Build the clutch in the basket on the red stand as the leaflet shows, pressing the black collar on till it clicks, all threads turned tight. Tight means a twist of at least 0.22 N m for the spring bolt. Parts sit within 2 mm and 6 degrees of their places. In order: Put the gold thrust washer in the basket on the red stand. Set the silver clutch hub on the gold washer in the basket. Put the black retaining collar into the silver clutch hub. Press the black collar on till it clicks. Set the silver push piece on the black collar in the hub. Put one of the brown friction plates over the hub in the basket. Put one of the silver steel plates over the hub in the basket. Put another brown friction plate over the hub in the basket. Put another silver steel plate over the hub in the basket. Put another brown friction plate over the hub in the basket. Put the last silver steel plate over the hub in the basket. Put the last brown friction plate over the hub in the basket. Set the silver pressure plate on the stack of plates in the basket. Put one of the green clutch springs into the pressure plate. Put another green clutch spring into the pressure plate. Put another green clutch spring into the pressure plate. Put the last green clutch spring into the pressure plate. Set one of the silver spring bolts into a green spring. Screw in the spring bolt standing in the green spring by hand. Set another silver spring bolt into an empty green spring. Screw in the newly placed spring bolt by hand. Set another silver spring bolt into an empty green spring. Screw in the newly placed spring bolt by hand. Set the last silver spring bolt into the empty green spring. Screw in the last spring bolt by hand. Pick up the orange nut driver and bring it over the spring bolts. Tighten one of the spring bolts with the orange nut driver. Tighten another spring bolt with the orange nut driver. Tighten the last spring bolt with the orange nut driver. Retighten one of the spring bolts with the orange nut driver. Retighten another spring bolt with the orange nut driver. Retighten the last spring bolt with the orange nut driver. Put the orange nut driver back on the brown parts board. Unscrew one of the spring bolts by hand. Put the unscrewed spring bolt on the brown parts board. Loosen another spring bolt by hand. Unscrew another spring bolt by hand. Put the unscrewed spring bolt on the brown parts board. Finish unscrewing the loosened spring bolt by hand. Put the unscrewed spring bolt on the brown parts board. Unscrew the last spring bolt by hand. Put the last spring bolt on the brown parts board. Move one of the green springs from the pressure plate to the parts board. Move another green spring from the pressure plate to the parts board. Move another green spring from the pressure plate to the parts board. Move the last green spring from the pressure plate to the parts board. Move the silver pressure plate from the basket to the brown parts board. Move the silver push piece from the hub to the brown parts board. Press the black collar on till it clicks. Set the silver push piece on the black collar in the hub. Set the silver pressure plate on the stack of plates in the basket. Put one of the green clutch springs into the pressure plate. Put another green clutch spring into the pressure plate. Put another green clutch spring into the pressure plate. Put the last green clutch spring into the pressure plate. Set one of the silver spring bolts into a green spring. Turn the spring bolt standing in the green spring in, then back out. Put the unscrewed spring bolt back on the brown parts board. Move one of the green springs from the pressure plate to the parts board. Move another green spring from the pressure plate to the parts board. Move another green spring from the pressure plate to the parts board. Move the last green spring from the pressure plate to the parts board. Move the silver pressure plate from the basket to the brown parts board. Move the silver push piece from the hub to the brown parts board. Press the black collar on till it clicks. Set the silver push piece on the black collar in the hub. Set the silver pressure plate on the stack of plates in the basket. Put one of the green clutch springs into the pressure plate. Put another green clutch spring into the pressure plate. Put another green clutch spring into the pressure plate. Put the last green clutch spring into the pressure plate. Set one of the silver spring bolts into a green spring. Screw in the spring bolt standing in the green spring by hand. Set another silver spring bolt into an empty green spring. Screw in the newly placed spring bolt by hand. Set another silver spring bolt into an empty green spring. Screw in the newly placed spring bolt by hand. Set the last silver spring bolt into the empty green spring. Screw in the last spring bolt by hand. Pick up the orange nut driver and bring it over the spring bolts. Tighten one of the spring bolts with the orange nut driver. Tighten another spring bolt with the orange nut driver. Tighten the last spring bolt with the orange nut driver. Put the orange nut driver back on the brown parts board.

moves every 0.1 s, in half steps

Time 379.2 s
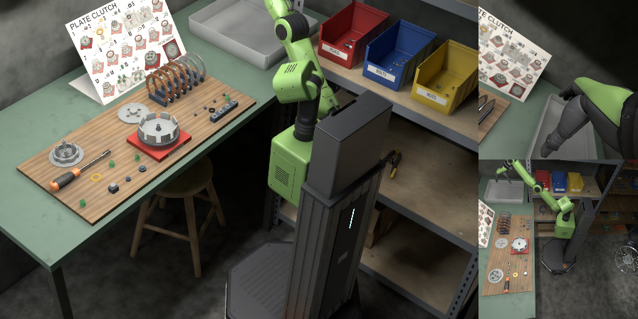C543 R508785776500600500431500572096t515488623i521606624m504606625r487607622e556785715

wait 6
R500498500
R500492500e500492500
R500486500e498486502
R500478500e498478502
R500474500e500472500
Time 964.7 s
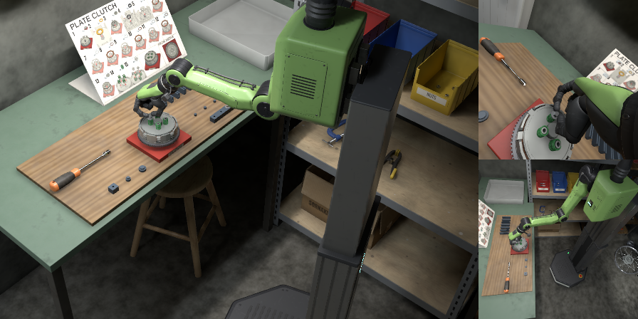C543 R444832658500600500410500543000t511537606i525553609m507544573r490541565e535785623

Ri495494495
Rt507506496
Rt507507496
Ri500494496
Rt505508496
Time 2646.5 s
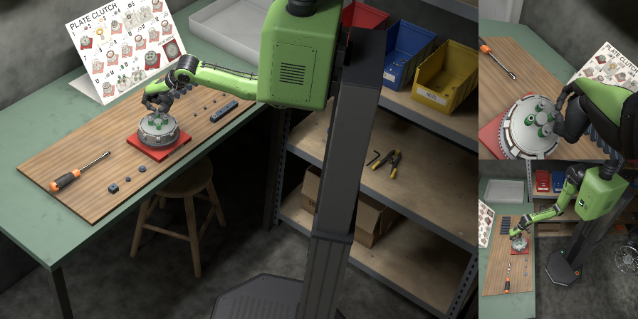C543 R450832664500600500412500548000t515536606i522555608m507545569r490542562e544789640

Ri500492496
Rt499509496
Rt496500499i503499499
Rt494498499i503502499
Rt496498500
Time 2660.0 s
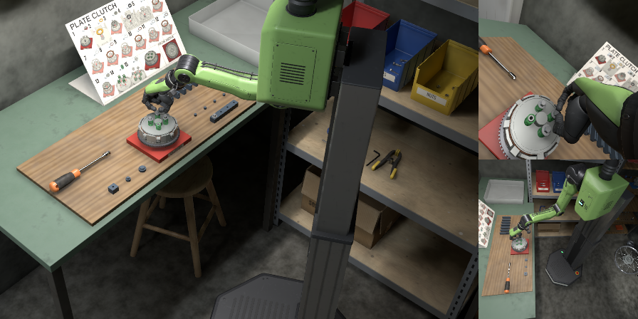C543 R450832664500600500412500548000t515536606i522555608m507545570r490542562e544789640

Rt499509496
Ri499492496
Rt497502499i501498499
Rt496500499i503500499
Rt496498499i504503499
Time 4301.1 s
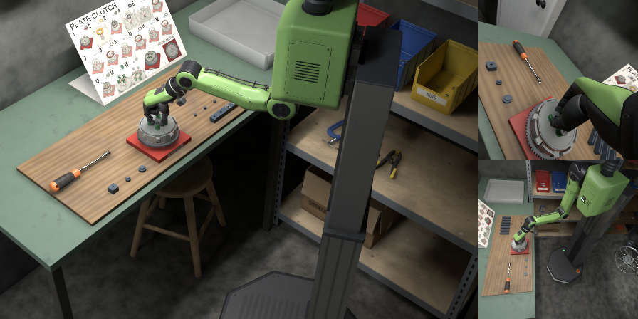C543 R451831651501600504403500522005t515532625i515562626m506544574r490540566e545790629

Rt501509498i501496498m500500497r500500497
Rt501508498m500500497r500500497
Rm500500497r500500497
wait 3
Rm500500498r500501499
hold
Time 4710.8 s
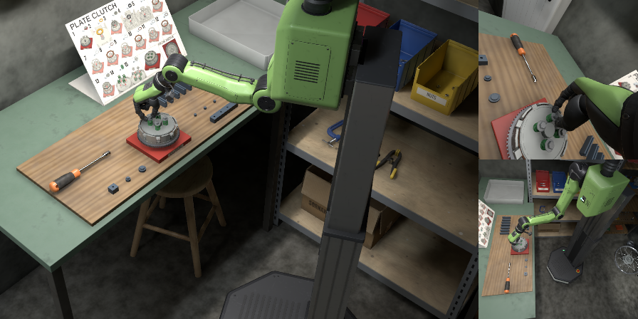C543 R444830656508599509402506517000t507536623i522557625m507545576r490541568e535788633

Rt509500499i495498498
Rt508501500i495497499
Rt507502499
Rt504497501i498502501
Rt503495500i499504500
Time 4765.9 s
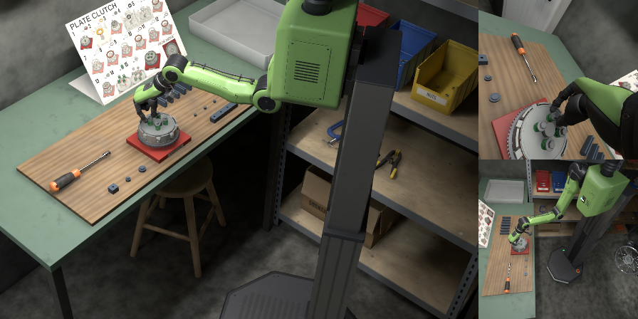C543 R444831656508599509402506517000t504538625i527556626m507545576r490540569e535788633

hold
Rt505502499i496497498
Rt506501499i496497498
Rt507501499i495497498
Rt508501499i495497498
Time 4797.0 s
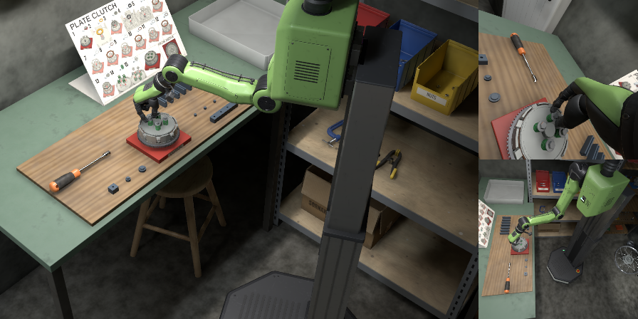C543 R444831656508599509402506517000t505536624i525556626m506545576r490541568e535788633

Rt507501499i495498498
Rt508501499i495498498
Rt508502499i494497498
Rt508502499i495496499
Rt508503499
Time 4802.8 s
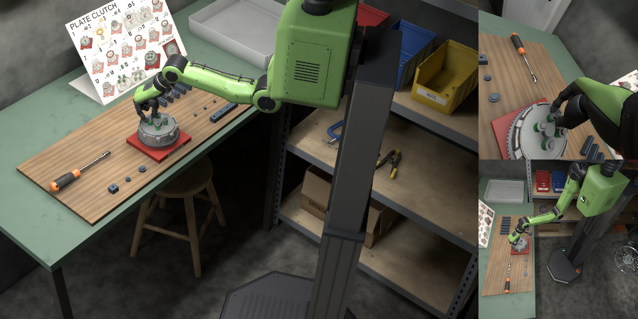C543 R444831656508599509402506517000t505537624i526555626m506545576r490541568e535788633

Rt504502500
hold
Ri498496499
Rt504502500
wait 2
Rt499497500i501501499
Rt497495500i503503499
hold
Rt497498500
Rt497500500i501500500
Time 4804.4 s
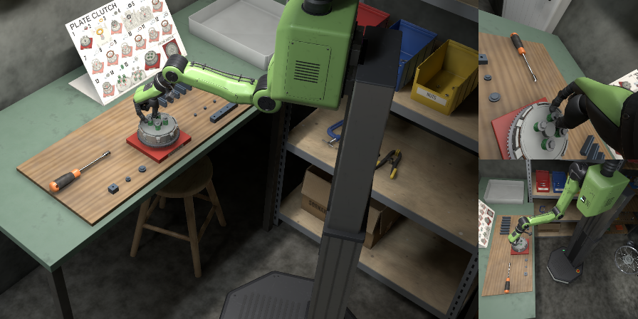C543 R444831656508599509402506517000t504537624i528555625m506545576r490541568e535788633

Rt505503500
hold
Ri498496499
hold
hold
Ri498496499
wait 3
Rt502503499
Rt499500500i500499499
Rt497497500i503502500
Rt497496500i503503500
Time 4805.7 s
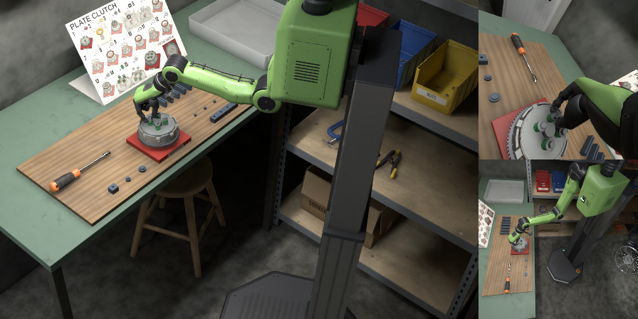C543 R444831656508599509402506517000t504536625i527556626m506545576r490541568e535788633

Rt501494500i500505500
Rt506493500i494506500
Rt510493500i490506500
Rt510495500i490504500
Rt499501500i500501500
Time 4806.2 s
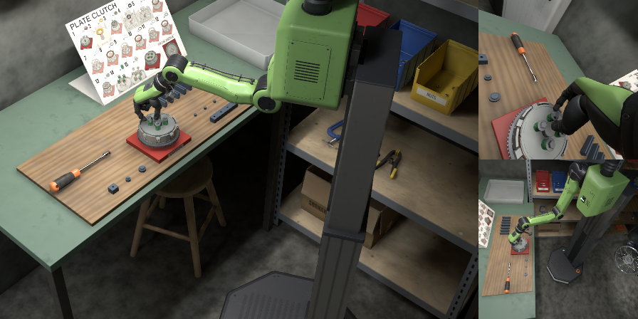C543 R444831656508599509402506517012t512527625i519564626m506545576r490541568e535788633

Rt502501500i497502499m500499498r500499499
Ri497502499r500499498
Ri496502500
Rt502502500i498498500
Rt501506499i499497499m500500499r500500499
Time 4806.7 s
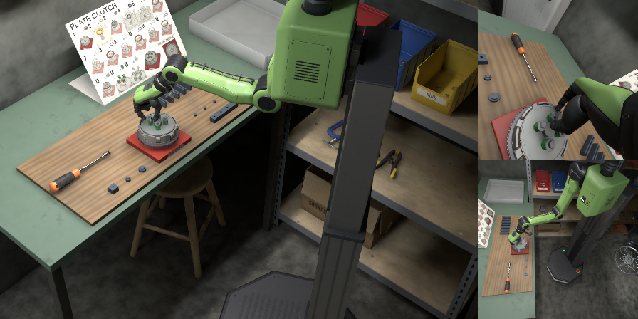C543 R444831656508599509402506517010t514529625i516565626m506544575r490540566e535788633

Rt501502500i500497500r500500501
Ri500499500r500500501
hold
Rm500500501
Rr500500499
Ri500496500
Ri500495500
Ri500495500
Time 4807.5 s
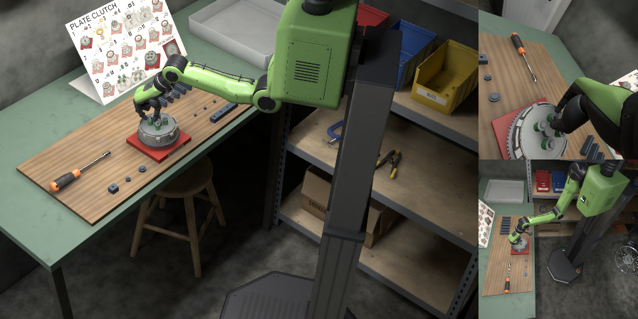C543 R444831656508599509402506517007t515530625i515560626m506544575r490540566e535788633

Rt500503499i500498499
Rt501507498i501496498m500500498r500500498
Rm500500497r500500497
Rr500500497
Rm500500497r500501497
Rt500505499i500496499m500500497
Rm500500497
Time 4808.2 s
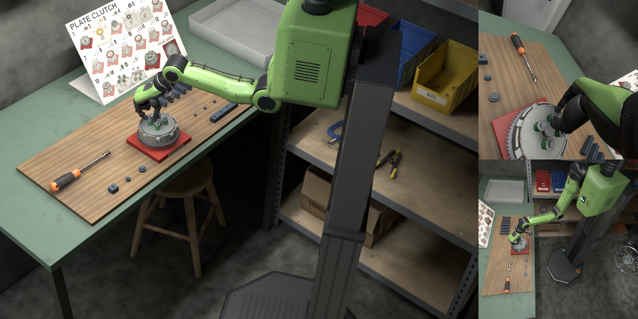C543 R444831656508599509402506517005t515532624i516560625m506544570r490541561e535788633

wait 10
Rt500501499i500499499m500500501r500500501
Rt500496500i500504500m500500502r500500502
Rt498496500i501505500m500500503r500500503
Rt494498500i506503500m500500503r500500503
Rt489502500i510498500m500500503
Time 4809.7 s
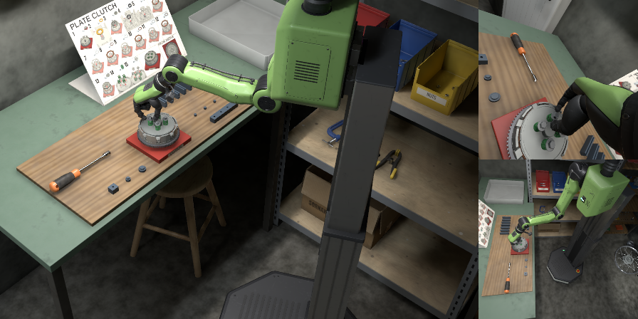C543 R444831656508599509402506517011t512528624i518564625m507544572r490541564e535788633

Rt488505500i511494500r500500502
Rt492507500i507493500m500501502r500500502
Rt499507500i502494500
Rt502507499i497494499
Rt504507499i495494498m500500501r500500501
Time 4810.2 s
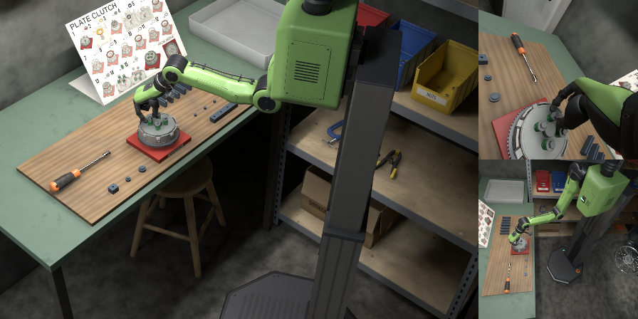C543 R444831656508599509402506517000t503537624i527556625m507545575r490541567e535788633

Rt505503500i497496499
Ri498496499
Ri498497499m500500501
Rt504501500i497497499
Rt505501500
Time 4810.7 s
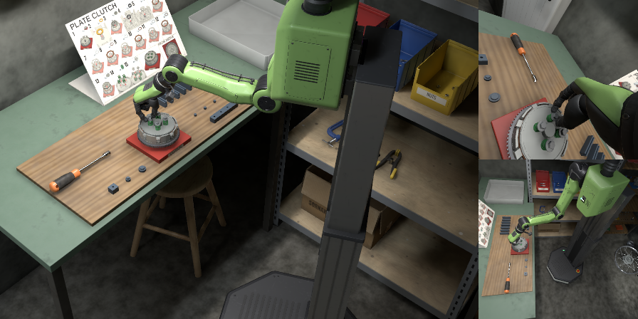C543 R444831656508599509402506517000t505537624i524556625m507545576r490541567e535788633

Rt506501499i497497498r500500501
Ri497497498
Rt506502499
Ri498497499
Rt502497501i500502500
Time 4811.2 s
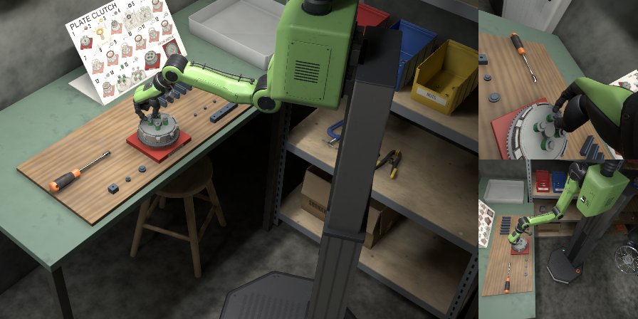C543 R444831656508599509402506517001t508536623i521558625m506545576r490541568e535788633

Rt499494501i501504500
Rt499494501i502504500
Rt497496500i503502500
Rt496500500i505499500
Rt494503500i506496500
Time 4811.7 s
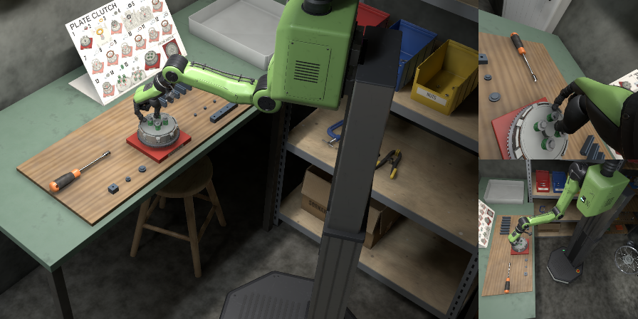C543 R444831656508599509402506517008t504530624i526561625m506545576r490541568e535788633

Rt495505500i505496500
Rt498506500i501495500
Rt501506499i497495499
Rt504507499i495493499
Rt505504500i496495499
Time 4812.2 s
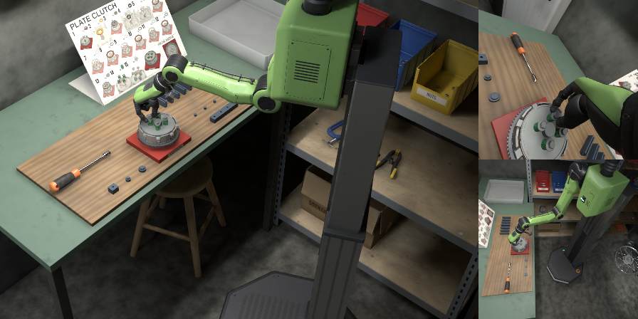C543 R444831656508599509402506517000t504538624i526555625m506545576r490541568e535788633

Ri497496499
Rt504502500
hold
Ri498497498
hold
hold
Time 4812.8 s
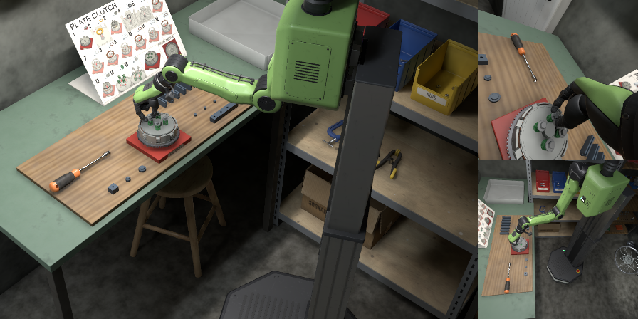C543 R444831656508599509402506517000t505537624i524556625m507545576r490541568e535788633

Rt504502499
hold
Rt501499500i499500500
Rt498497500i501502500
Rt497495500i503503500
hold
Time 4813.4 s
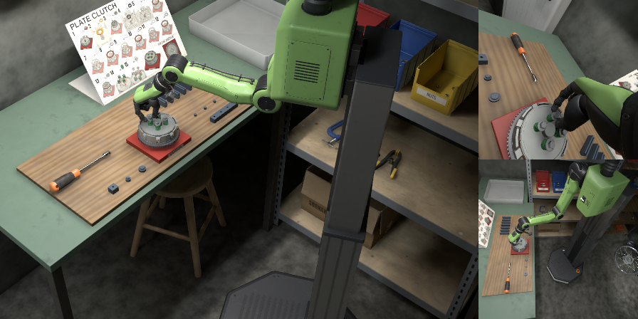C543 R444831656508599509402506517003t504534624i525559625m506545576r490541568e535788633

Rt497499500i503500500
Rt497501500
Rt496501500i502498500
Rt498502500i501497500
Rt501503500i499496500
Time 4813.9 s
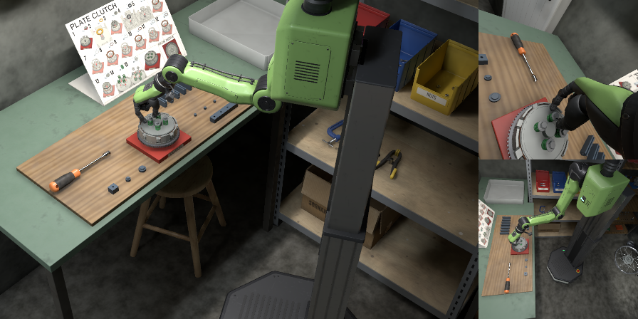C543 R444831656508599509402506517001t502535624i529558625m506545576r490541568e535788633

Rt504505500i496494499
Rt505505500i495494499
Rt504503500i496496499
Rt504502500
hold
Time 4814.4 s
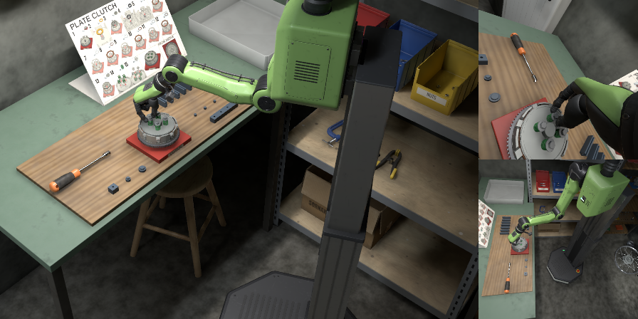C543 R444831656508599509402506517000t505537624i526556626m506545576r490541568e535788633

Ri499496499
hold
hold
Ri498496498
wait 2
Rt502502499i499497498
Rt499499499i502500499
Rt496496500i503503500
Rt497495500i502503500
Rt502494500i498505500
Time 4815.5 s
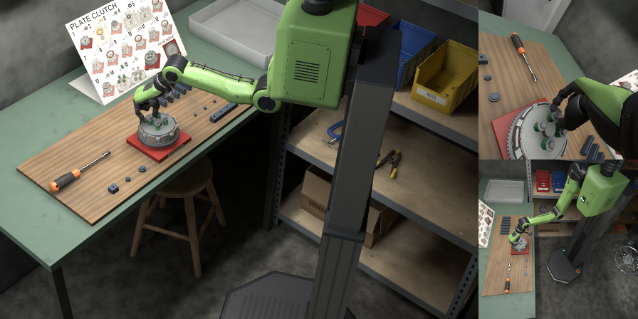C543 R444831656508599509402506517002t502535624i528558625m506545576r490541568e535788633

Rt507493500i493506500
Rt511493500i490505500
Rt499500500i501500500
Rt501501500i499501500m500499499r500500499
Rt504499500i496502500m500499498r500499498
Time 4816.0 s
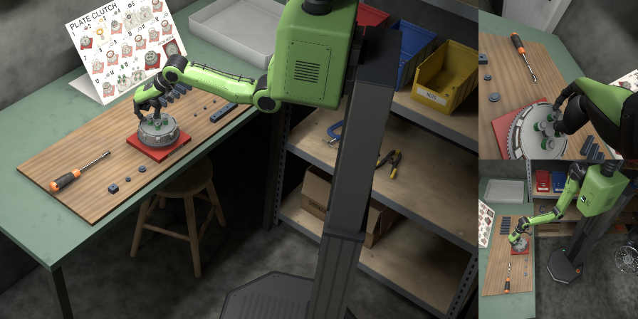C543 R444831656508599509402506517009t509530624i522563625m507544576r490541568e535788633

hold
Rt505505500i495499500
Rt502505500
Ri499497500
Rt500498500i500496500
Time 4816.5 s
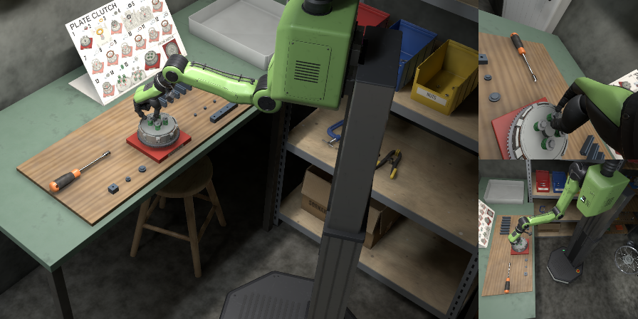C543 R444831656508599509402506517007t515531624i515563625m507544574r490540566e535788633

Ri500496500
Ri500496500
Rt501501500i500499500
Rt501505499i501497499m500500499r500500498
Rm500500497r500500497
Rt501505499i501496499r500500497
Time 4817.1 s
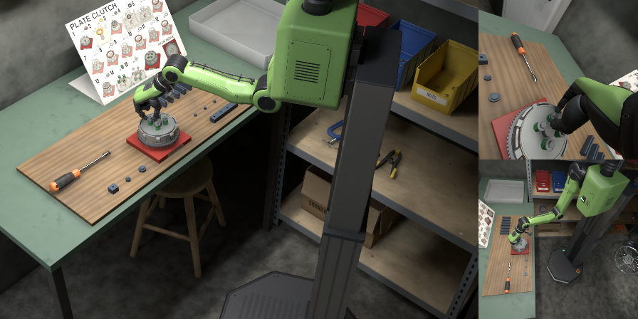C543 R444831656508599509402506517006t515531624i516560625m507544573r490540565e535788633

Rt500504499i500496499m500500497r500500497
Rm500500497r500501498
Rr500501498
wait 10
Rt500503499i500498499m500500501r500500501
Rt500496500i500504500m500500502r500500502
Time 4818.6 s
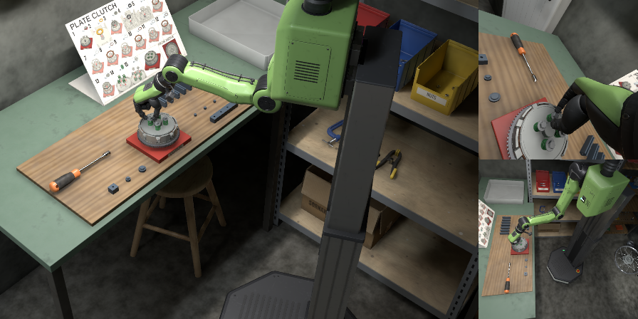C543 R444831656508599509402506517006t514531624i516560625m507544570r490541561e535788633

Rt499495500i501505500m500500503r500500503
Rt495497500i505503500m500500503r500500503
Rt490501500i509499500m500500503
Rt488505500i511495500r500500502
Rt491507500i508493500m500501502
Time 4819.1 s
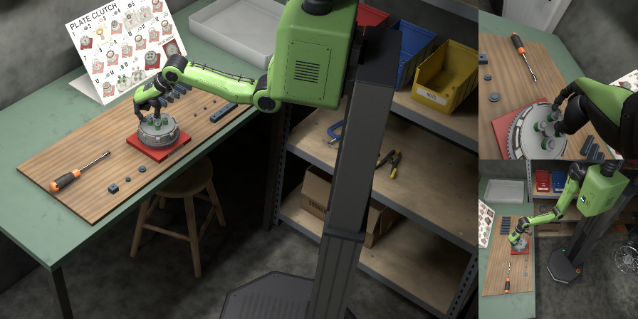C543 R444831656508599509402506517007t504530624i527561625m507544574r490541565e535788633

Rt497507500i503494500r500500502
Rt501507499i498493499
Rt504507499i496493499m500500501
Rt505504500i496496499
hold
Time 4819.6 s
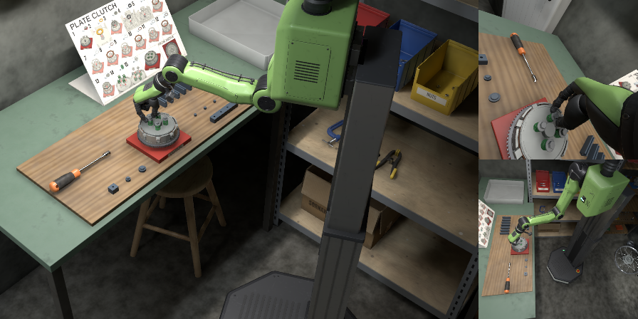C543 R444831656508599509402506517000t505537624i526555626m507545575r490541567e535788633

Rt505501500i497497499r500500501
Rt506501499i496498498m500500501
Rt507500499i495498498
Rt508501499i495498498
Rt508501500i495497499
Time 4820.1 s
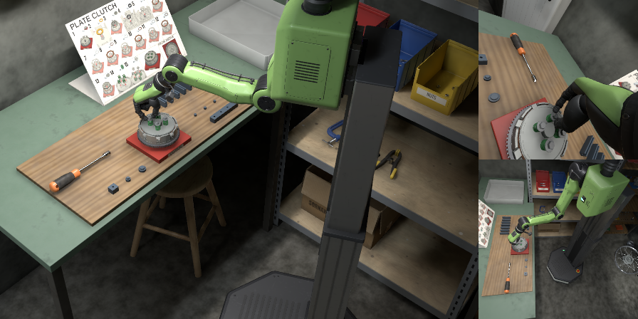C543 R444831656508599509402506517001t509535623i520558625m507545576r490541568e535788633

Rt508502499i496497499
Rt508502499
Rt505497500i499501500
Rt503494500i499504500
Rt502494501i499505500
